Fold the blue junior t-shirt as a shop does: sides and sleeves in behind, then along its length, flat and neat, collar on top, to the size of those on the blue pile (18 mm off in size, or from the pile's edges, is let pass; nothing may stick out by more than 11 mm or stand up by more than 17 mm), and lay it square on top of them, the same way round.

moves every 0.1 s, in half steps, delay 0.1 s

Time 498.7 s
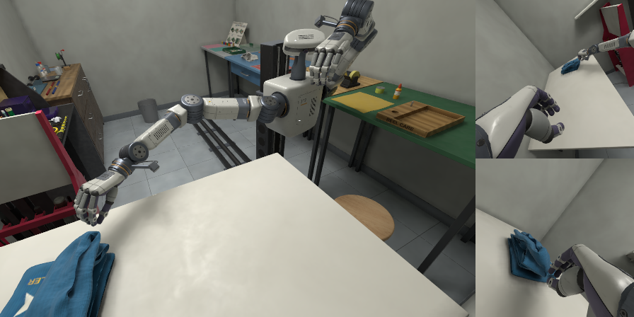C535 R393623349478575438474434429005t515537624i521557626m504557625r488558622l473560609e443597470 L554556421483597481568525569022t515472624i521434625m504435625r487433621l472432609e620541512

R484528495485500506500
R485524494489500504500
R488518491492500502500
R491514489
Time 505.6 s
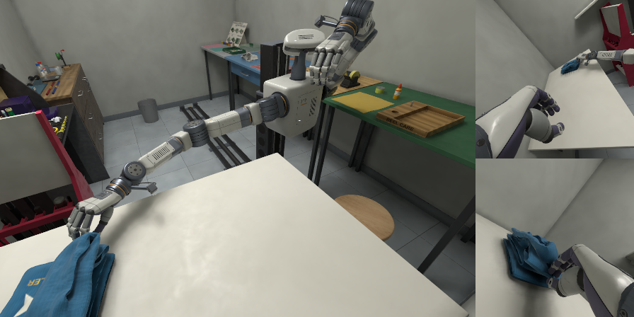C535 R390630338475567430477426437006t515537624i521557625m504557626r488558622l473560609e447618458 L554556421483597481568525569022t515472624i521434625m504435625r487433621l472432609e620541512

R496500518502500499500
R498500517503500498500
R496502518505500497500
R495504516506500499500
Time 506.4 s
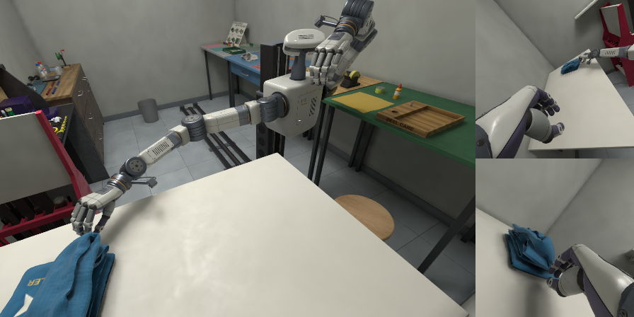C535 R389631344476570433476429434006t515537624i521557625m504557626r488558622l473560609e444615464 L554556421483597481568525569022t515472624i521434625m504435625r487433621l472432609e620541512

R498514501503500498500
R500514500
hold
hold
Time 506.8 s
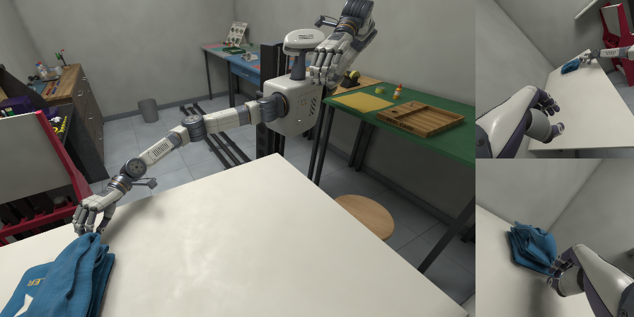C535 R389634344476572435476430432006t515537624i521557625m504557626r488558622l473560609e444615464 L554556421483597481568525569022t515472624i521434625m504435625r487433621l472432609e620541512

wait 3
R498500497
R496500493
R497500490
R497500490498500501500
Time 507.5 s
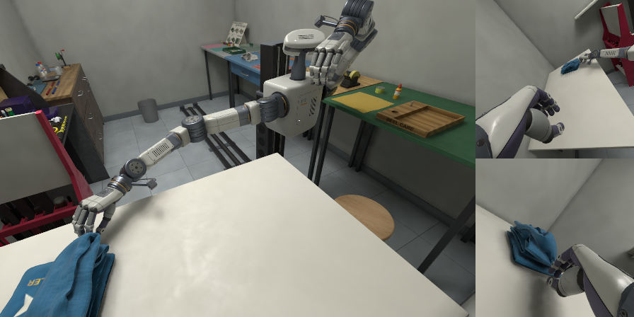C535 R388634344476572434475430433006t515537624i521557625m504557626r488558622l473560609e444616463 L554556421483597481568525569022t515472624i521434625m504435625r487433621l472432609e620541512

R499500489
R497500490
R499500489
R499498489498500501500
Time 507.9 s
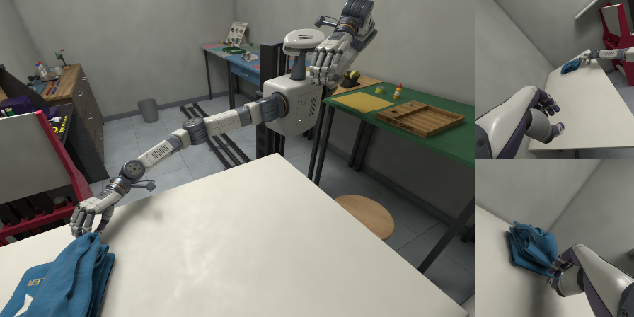C535 R388634342476571434476430433006t515537624i521557625m504557626r488558622l473560609e446617461 L554556421483597481568525569022t515472624i521434625m504435625r487433621l472432609e620541512

R500498488
R500500488498500501500
R502500487498500501500
R501498486
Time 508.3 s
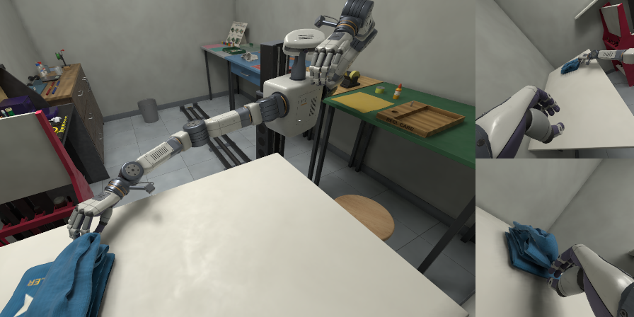C535 R388633340476570433476429434006t515537624i521557625m504557626r488558622l473560609e447618458 L554556421483597481568525569022t515472624i521434625m504435625r487433621l472432609e620541512

R502496487498500501500
R502496487498500501500
R501496490496500500500
R501494490
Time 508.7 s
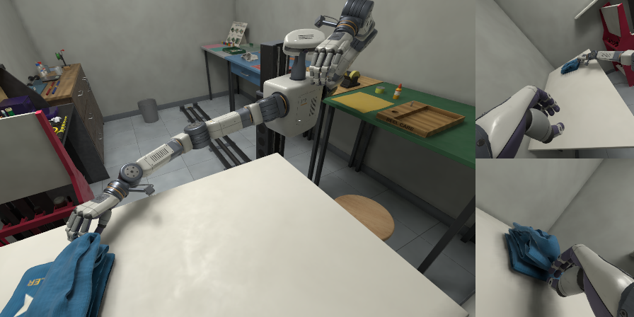C535 R388633338475570432477428435006t515537624i521557625m504557626r488558622l473560609e448619455 L554556421483597481568525569022t515472624i521434625m504435625r487433621l472432609e620541512

R502494492
R502494492498500501500
R502494492
R502496492497500502500
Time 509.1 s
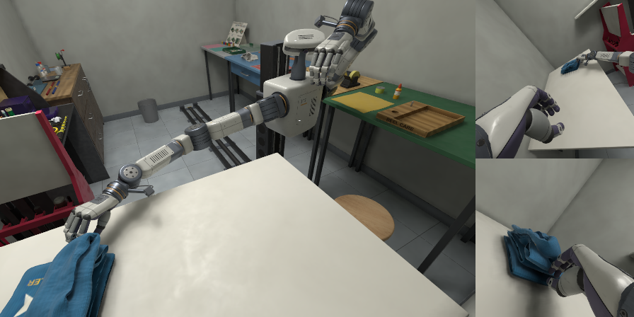C535 R389632336475568431477427436005t515537624i521557625m504557626r488558622l473560609e450619453 L554556421483597481568525569022t515472624i521434625m504435625r487433621l472432609e620541512

R502496492i500499500
R502498492
hold
hold
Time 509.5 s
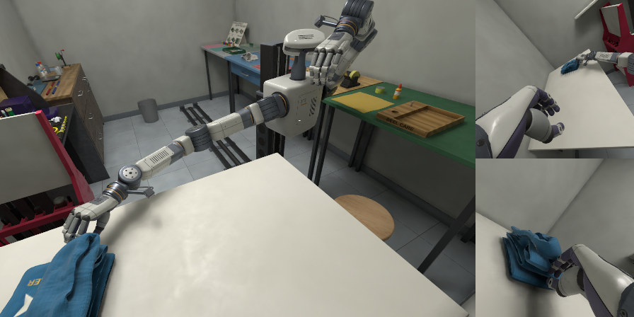C535 R389631334475567430477426437005t515537624i521556625m504557626r488558622l473560609e451620451 L554556421483597481568525569022t515472624i521434625m504435625r487433621l472432609e620541512

Ri500501500
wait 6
Ri500501501
hold
hold
hold
hold
hold
Ri500501499
hold
Ri500501499
hold
hold
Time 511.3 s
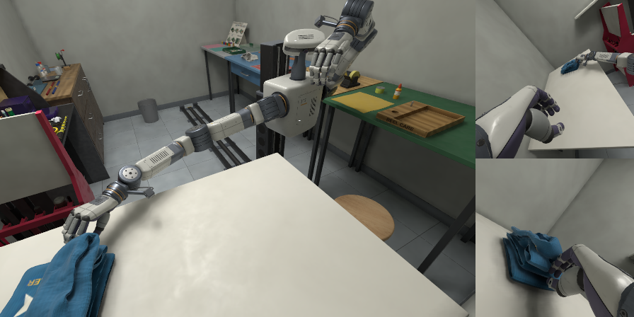C535 R389631334475567430477426437006t515537624i521557625m504557626r488558622l473560609e451619451 L554556421483597481568525569022t515472624i521434625m504435625r487433621l472432609e620541512

R499498507497502502500m500501500
R497494515492502502500t500499500i500501501r500501500l500501500
R497494523490504503500
R499492523490504503500t500498500i500501501m500502500r500502500l500502500
R504492523493502504500i500501500
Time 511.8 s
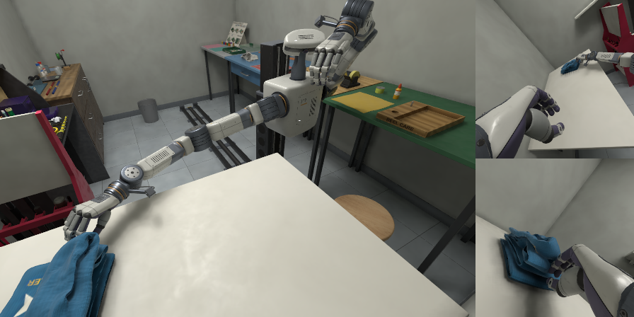C535 R388630336473564428477423440007t515536624i521558625m504558626r487558622l473560609e449622454 L554556421483597481568525569022t515472624i521434625m504435625r487433621l472432609e620541512

R505488522492502502500t500498500i500502500m500502500r500502500l500502500
R510488517490502503500
R512488514490504503500t500497500i500502500m500502500r500502500l500502500
R517486511491504505500t500498500m500502500r500502500
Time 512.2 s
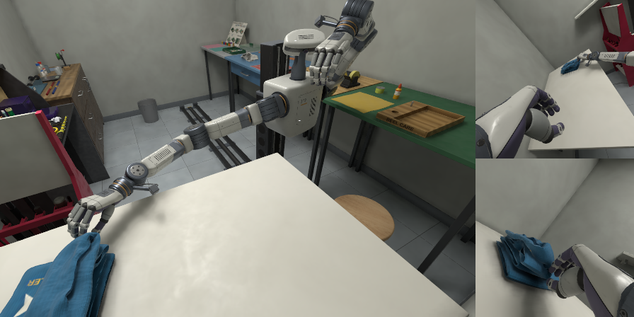C535 R389628340470560425478420445011t515534624i521560626m504560625r487560622l473562609e446624462 L554556421483597481568525569022t515472624i521434625m504435625r487433621l472432609e620541512

R522484511491504505500t500497500i500503500m500503500r500503500l500503500
R526482510489502504500
R527482512490502503500t500496500i500504500m500504500r500504500l500504500
R529482511490502503500t500497500
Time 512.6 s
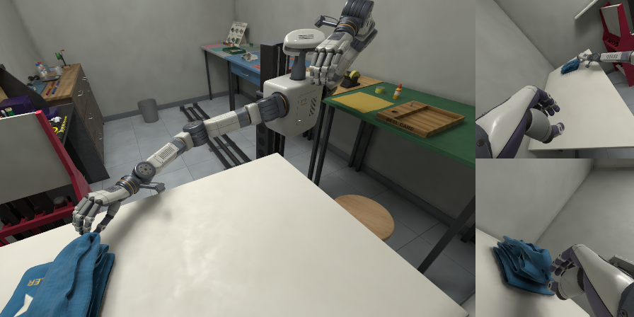C535 R393625342467554422479416451017t515531624i521563626m504562625r487563622l473565609e444623467 L554556421483597481568525569022t515472624i521434625m504435625r487433621l472432609e620541512

R530482513491504505500t500496500i500504500m500504500r500504500l500504500e491490528
R529482511490504503500e493496520
R527486508495504503500t500496500i500504500m500504500r500504500l500504500e495490519
R526488502495504503500e497490511
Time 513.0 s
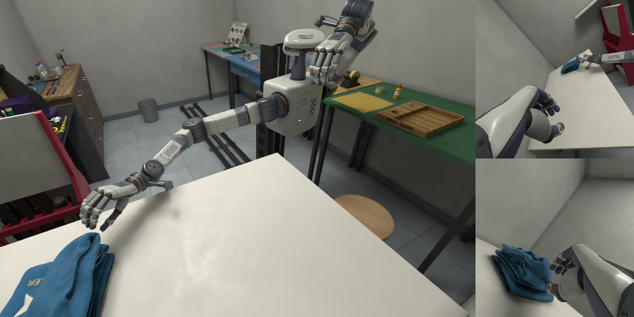C535 R398621344464548420480412456025t515527624i521567626m504567625r487567622l473569609e442622473 L554556421483597481568525569022t515472624i521434625m504435625r487433621l472432609e620541512

R527490499t500495500i500505500m500505500r500505500l500505500
R529492491497504502500
R531492485497504502500t500495500i500504500m500505500r500504500l500505500
R536492478497504502500t500496500i500503500r500503500
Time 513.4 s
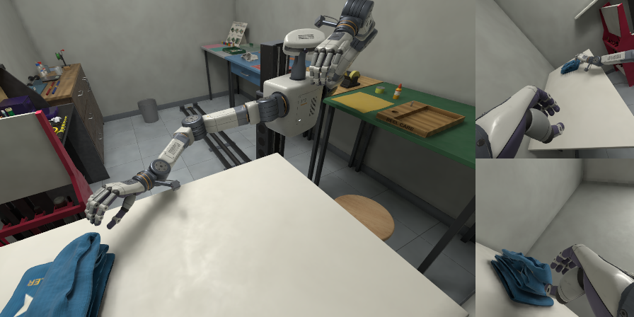C535 R403619344461545420480411459034t515523624i521572626m504572625r487572622l473574609e442619474 L554556421483597481568525569022t515472624i521434625m504435625r487433621l472432609e620541512

R536494473497504502500t500495500i500504500m500504500r500504500l499504500
R535494469i500504500m500503500r500504500l499503500
R533496465497504502500t500495500i500504500m500504500r500504500l500504500
R529496466498504501500i500503500r500503500l500503500
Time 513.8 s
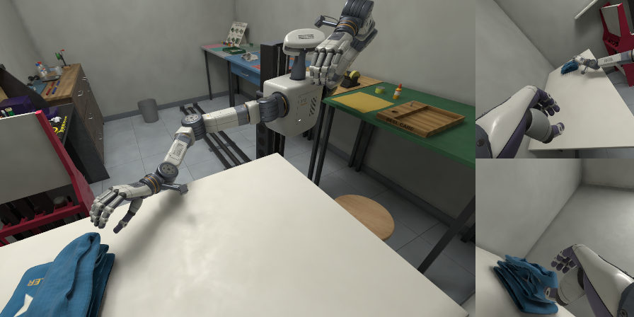C535 R410618340459543420480410462043t514518624i521576626m504576626r487577622l472579609e442617470 L554556421483597481568525569022t515472624i521434625m504435625r487433621l472432609e620541512

R527498467498504501500t501497500i500503500m500503500r500503500l500503500
R521498468500506500500
R518500467500506500500t500498500i500502500m500503500r500502500l500502500e514496463
R515502464502506499500t500498500i500502500m500502500r500502500e516498459
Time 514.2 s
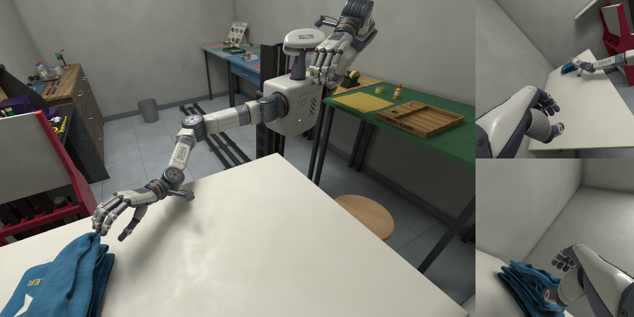C535 R415617333456542421480409463051t515514624i521580626m504580626r487580622l472582609e444615463 L554556421483597481568525569022t515472624i521434625m504435625r487433621l472432609e620541512

R509504463502506499500t500497500i500502500m500502500r500502500l500502500
R506502462501508497500t500498500
R504504461502508499500i500501500m500501500r500501500l500502500
R502504462502508499500i500501500r500501500l500501500
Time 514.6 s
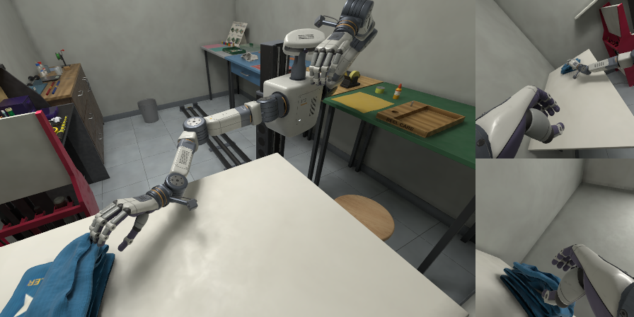C535 R416618327453543423477410463055t515512624i521582626m504582626r487582622l472584609e448614455 L554556421483597481568525569022t515472624i521434625m504435625r487433621l472432609e620541512

R499506466502508499500
R497506470503506498500
R493504474503506498500
R490502478502506499500
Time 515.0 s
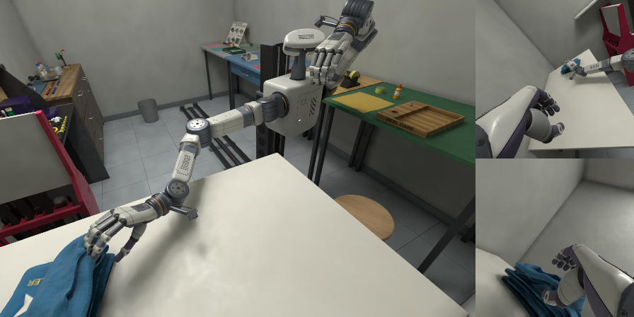C535 R416619320450544426475410463056t515511624i521582626m504582626r487583622l472586609e452612447 L554556421483597481568525569022t515472624i521434625m504435625r487433621l472432609e620541512

R489502481
R487502480502504499500
R483502482502504499500
R483502482502504499500
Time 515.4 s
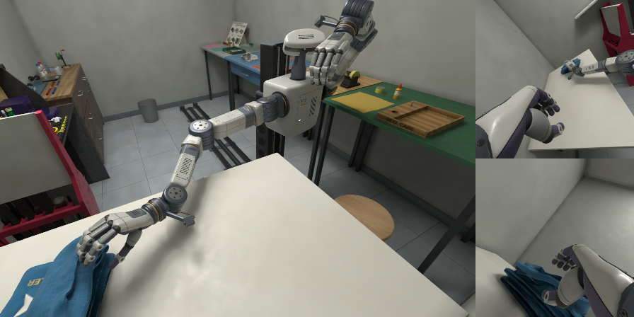C535 R414619316448546428473411463056t515511624i521582626m504582626r487583622l472586609e456611442 L554556421483597481568525569022t515472624i521434625m504435625r487433621l472432609e620541512

R483502486
R488502491
hold
hold
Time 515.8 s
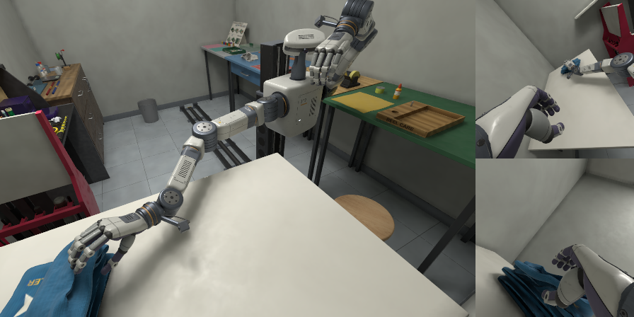C535 R411620313447546429472411463056t515511624i521582626m504582626r487583622l472586609e459611437 L554556421483597481568525569022t515472624i521434625m504435625r487433621l472432609e620541512

hold
R497500499
R492500498
R488498495
R488498495
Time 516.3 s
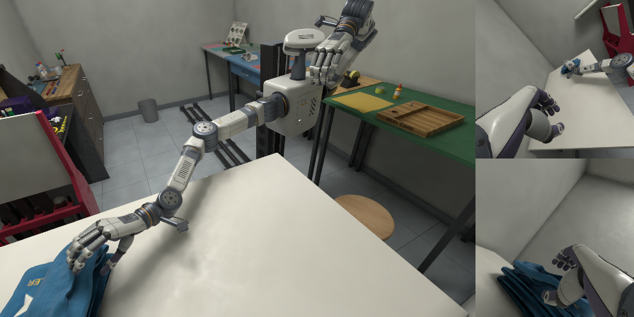C535 R410620313447546429472411463056t515511624i521582626m504582626r487583622l472586609e460611437 L554556421483597481568525569022t515472624i521434625m504435625r487433621l472432609e620541512

R490498494
R488500495
R486500496
R487500498
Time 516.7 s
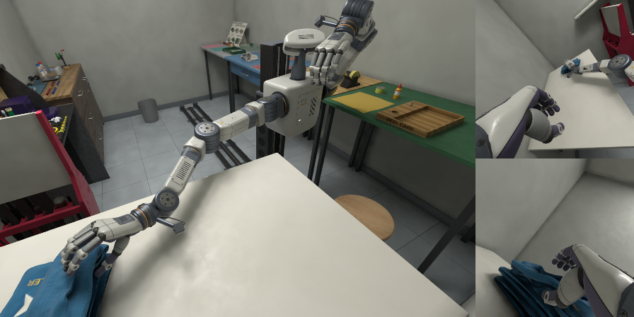C535 R408619312447546429472411463056t515511624i521582626m504582626r487583622l472586609e462610435 L554556421483597481568525569022t515472624i521434625m504435625r487433621l472432609e620541512

R487500498
R486500499
R484500500
R484500500
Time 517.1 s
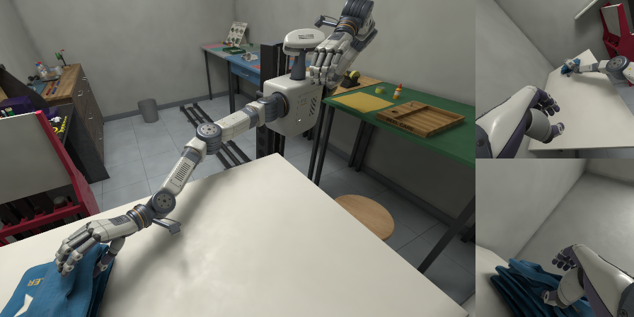C535 R405619312447546429472411463056t515511624i521582626m504582626r487583622l472586609e464610433 L554556421483597481568525569022t515472624i521434625m504435625r487433621l472432609e620541512

R485500502
R483500503
R484500504
R487500505
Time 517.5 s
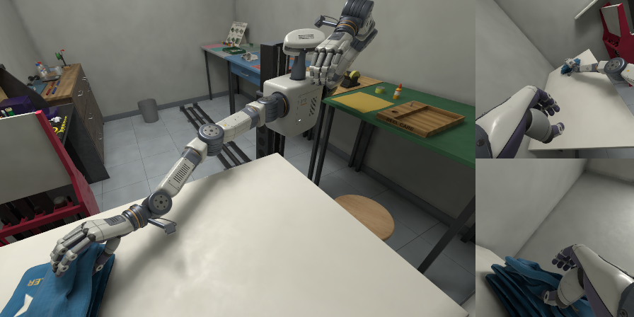C535 R403619312447546429472411463056t515511624i521582626m504582626r487583622l472586609e465611431 L554556421483597481568525569022t515472624i521434625m504435625r487433621l472432609e620541512

R489500509
R490500510
R488498511
R491498512
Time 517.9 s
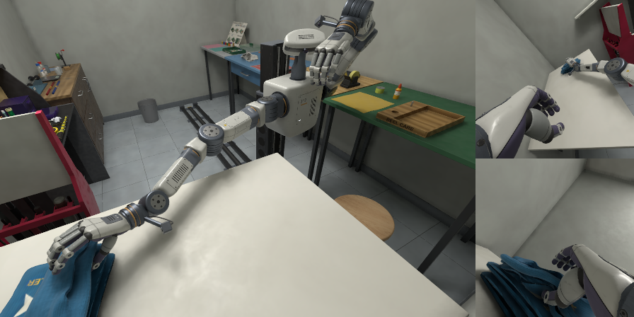C535 R400619313447546429472411463056t515511624i521582626m504582626r487583622l472586609e465611432 L554556421483597481568525569022t515472624i521434625m504435625r487433621l472432609e620541512

R491498512
R493500513
R493500513t500499500
R493500513
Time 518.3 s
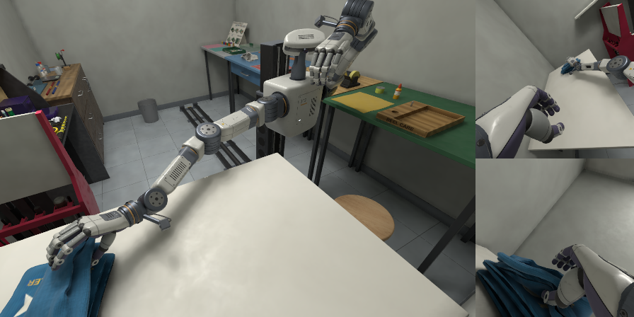C535 R399619315447546429472411463056t515511624i521582626m504582626r487583622l472586609e462611434 L554556421483597481568525569022t515472624i521434625m504435625r487433621l472432609e620541512

R494500510
R496500509t500501500m500499500r500495500l500495500
R499502507t500509499i500496499m500497499r500494500l500493500
R500504504t500505500i500496500m500496500r500496500l500497500
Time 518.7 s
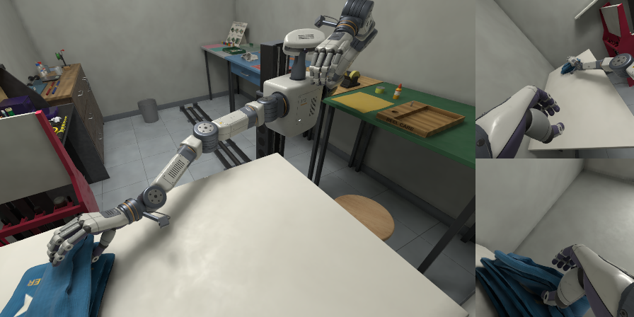C535 R398619318447546429472411463057t515511624i521582626m504582626r487582622l472584609e460611437 L554556421483597481568525569022t515472624i521434625m504435625r487433621l472432609e620541512

R500506504t500506500m500498500r500496500l500497500
R502506503t500514498i500492499m500495499r500496500l500496500
R504506503t499503500i500498500m500499500r500496500
R503506501t500511498i500493499m500495499r500496500l500496500
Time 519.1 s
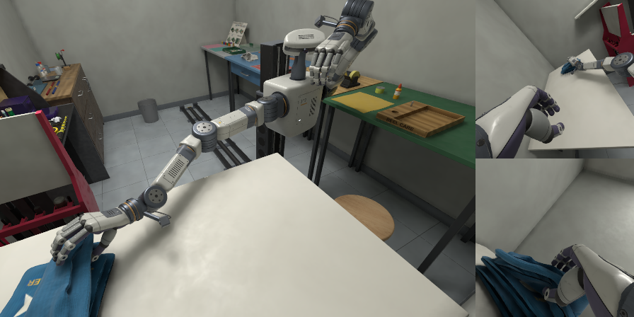C535 R398620318447546429472411463044t516519624i521577625m504578625r487576622l472578609e459611438 L554556421483597481568525569022t515472624i521434625m504435625r487433621l472432609e620541512

R501506502t499497501i500498501m500496501r500498500
R501506502t500503500i500498500m500499500r500498500l500498500
R502506503t501514497i500493499m500497499r500497500l500497500
R502506503t502527492i499486497m500493498r500496500l500496500
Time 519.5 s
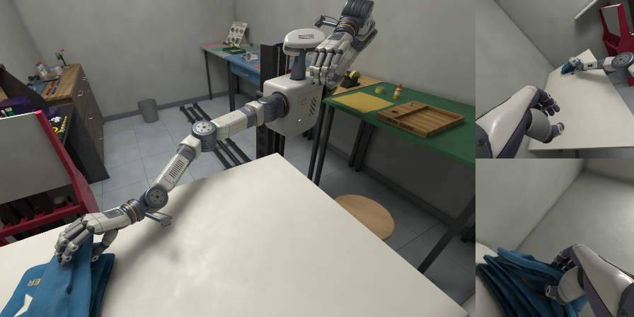C535 R398621319447546429472411463035t515523624i521573625m504574625r487573622l472575609e458611439 L554556421483597481568525569022t515472624i521434625m504435625r487433621l472432609e620541512

R502506503t502528490i499485496m500492498
R502506503i499488497m500492499r500496500l500496500
R502506503t502515494i500488497m500494499r500496500l500496500
R502506503t502515494i500487497m500494499r500496500l500496500
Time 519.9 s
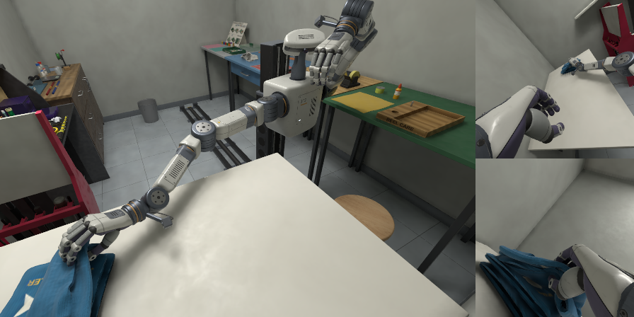C535 R399622319447546429472411463011t516541620i520565624m504568624r487569622l472570609e458611440 L554556421483597481568525569022t515472624i521434625m504435625r487433621l472432609e620541512

R501506502t502517493i500486496m500494499r500496500l500496500
R501506502m500494499r500496500
Rt502518492i500485495m500493498r500496500l500497500
Rt502519492
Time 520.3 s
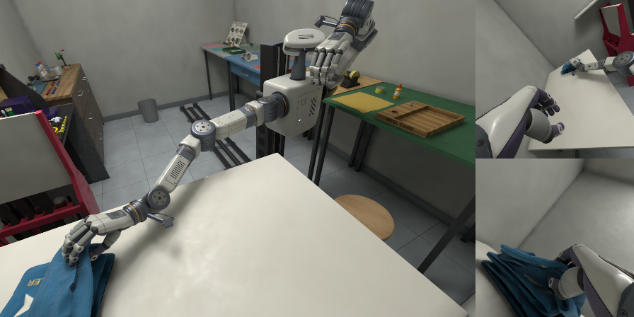C535 R399623320447546429472411463010t516541621i521565625m504566624r487565622l472566609e457611440 L554556421483597481568525569022t515472624i521434625m504435625r487433621l472432609e620541512

Rr500497499l500498500
Rm501493498
Ri499484495
Rt502520491
Rr500497500l500499500
hold
Ri499483495m500493498
hold
Rt501521491l500499500
Ri499483494m500492497r501497499
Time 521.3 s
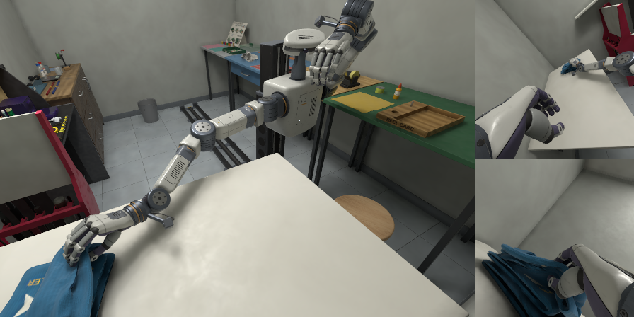C535 R399624320447546429472411463009t517540622i521564625m504564625r487562622l472562609e457611440 L554556421483597481568525569022t515472624i521434625m504435625r487433621l472432609e620541512

Rt502522490i499482494l500498500
Rr500496499
hold
Rm501492497
hold
hold
Rt502523489
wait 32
R502502499
R503504496
R503508494
R502508492
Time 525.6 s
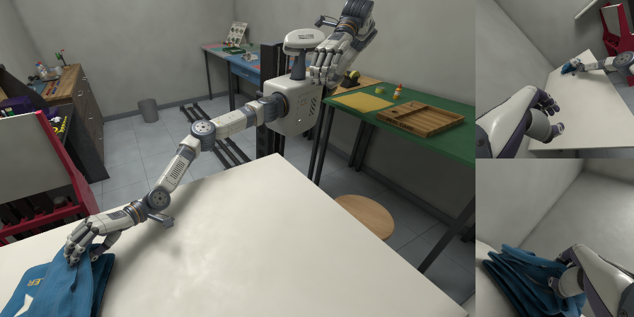C535 R399624320447546429472411463009t517540622i520564626m504564625r487560622l472560609e457611440 L554556421483597481568525569022t515472624i521434625m504435625r487433621l472432609e620541512

R502506492
R504504491
R503504489
R503502489
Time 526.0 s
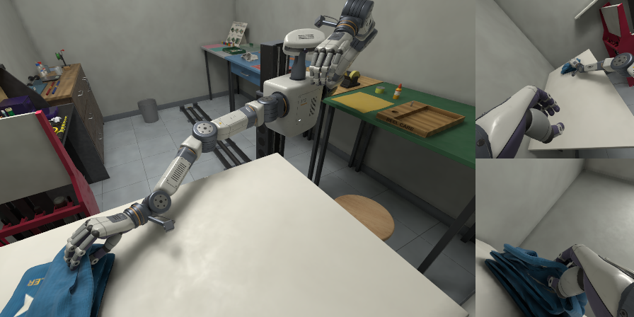C535 R399625318447546429472411463009t517540622i520564626m504564625r487560622l472560609e459611438 L554556421483597481568525569022t515472624i521434625m504435625r487433621l472432609e620541512

R503502489
R505502488
R504502486
R504500486
